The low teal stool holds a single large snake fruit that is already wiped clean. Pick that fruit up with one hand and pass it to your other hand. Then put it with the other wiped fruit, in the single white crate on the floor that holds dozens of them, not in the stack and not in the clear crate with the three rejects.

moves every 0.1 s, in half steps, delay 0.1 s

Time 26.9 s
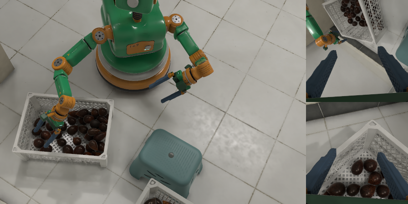C563 R398849378444571457439500579080e420815453 L525803415422559479562570464080e575804463

done
